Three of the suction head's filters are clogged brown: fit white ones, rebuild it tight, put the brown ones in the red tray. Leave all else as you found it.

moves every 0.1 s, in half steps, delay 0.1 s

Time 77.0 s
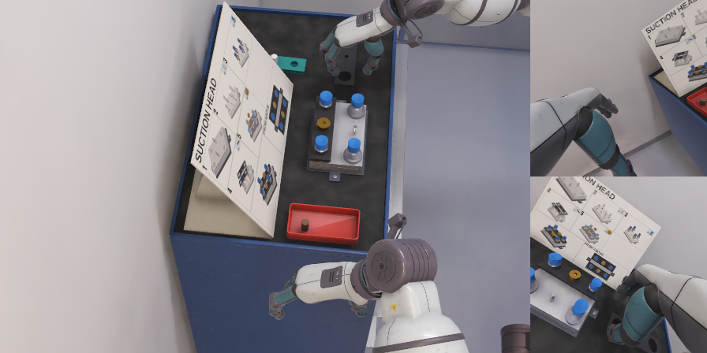C557 R542862558497600500401497512051t521522653i534593655m509594654e671853589 L518841396500600500600500492119t522514652i530370654m506370654e573827289

R500534604
R500534588
R500534561
R499524532
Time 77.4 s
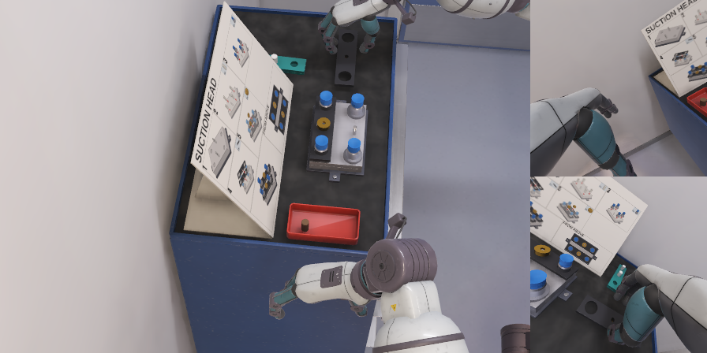C557 R542869578497600500401497512051t521522653i534593655m509594654e674860589 L518841396500600500600500492119t522514652i530370654m506370654e573827289

R501510510
hold
hold
R500500500
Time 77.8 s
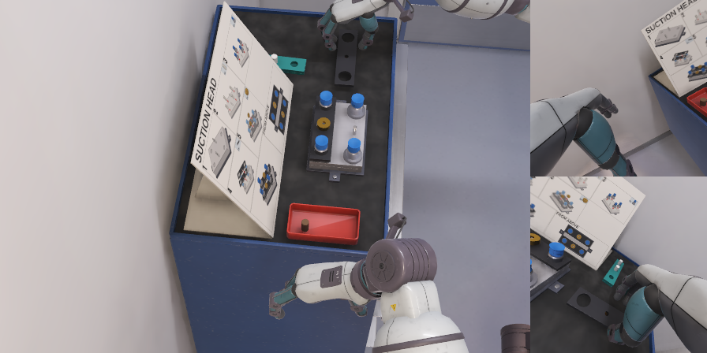C557 R542871580497600501401497512051t521522653i534593655m509594654e674862589 L518841396500600500600500492119t522514652i530370654m506370654e573827289

R500508500
R499522498499500498500
R499534496
R499536498
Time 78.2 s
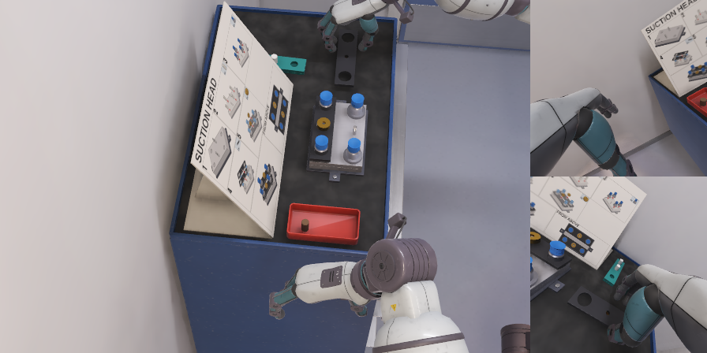C557 R542874580498600500401498512051t521522653i534593655m509594654e674863589 L518841396500600500600500492119t522514652i530370654m506370654e573827290

R500526500t500504500i500496500m500497500
R501512502t500507500i500495500m500494500
Rt500510500i500495500m500491500
Rt500499500i500495500m500496500
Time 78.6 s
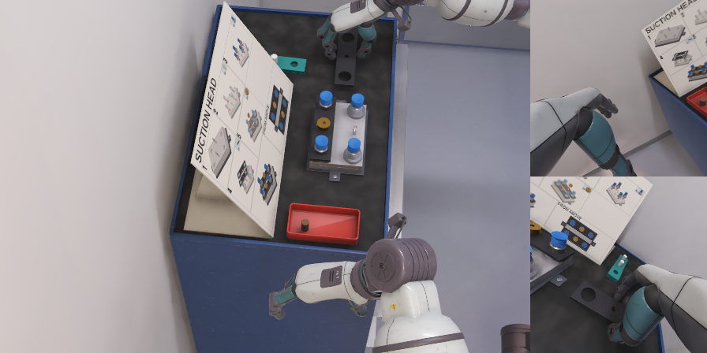C557 R542878580498600500401498512043t521526653i534590655m509590654e675865589 L518841396500600500600500492119t522514652i530370654m506370654e573827290

Rt500503500i499498500m500500499
Rt501511498i499495499m499497499
Rt502520496i499493498m499494498
Rt502519496i499492498m499493498
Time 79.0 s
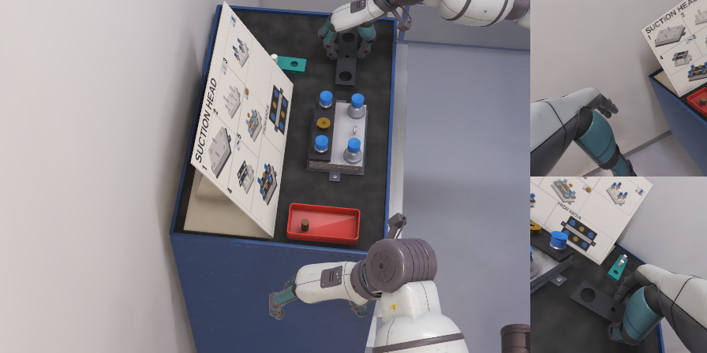C557 R542878580498600500401498512042t521527653i534589655m509589654e675865589 L518841396500600500600500492119t522514652i530370654m506370654e573827290

R501488498t501519496i499489498m500491498
R502464491
R500442471
R500428444
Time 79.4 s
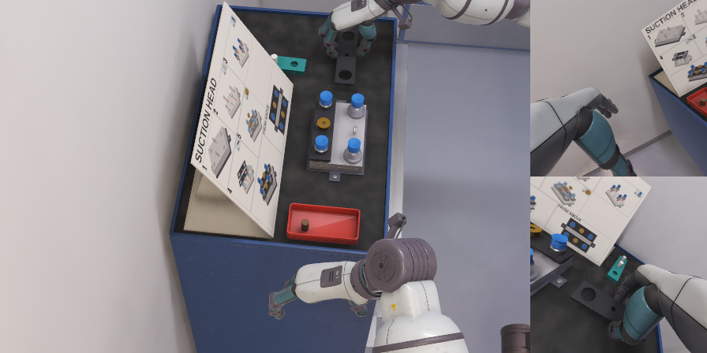C557 R542874579498600500401498512040t521528653i534588655m509589654e674862589 L518841396500600500600500492119t522514652i530370654m506370654e573827290

R501430420
R501436406
R502454397
R502470391
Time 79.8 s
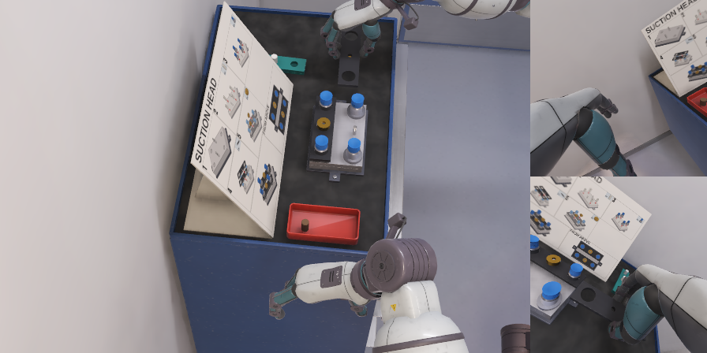C557 R542860562498600501401498512040t521528653i534588655m509589654e670850589 L518841396500600500600500492119t522514652i530370654m506370654e573826290

R501484387
R501490385
R503494386e470450492
R502498391e468450491
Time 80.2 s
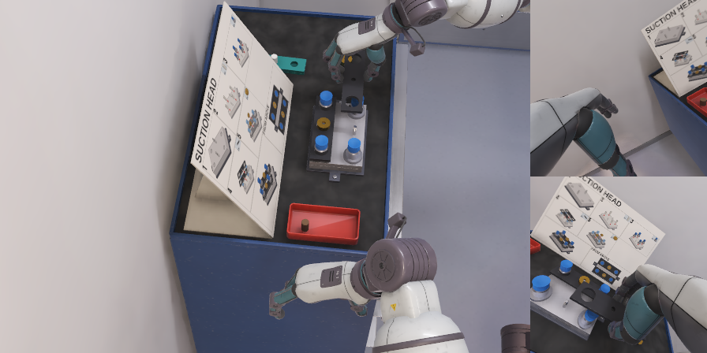C557 R543857538498600501401498512040t521528653i534588655m509589654e665839588 L518841396500600500600500492119t522514652i530370654m506370654e573827290

R502506410e474456491
R500516439e486470494
R501520468
R501512489498500501500
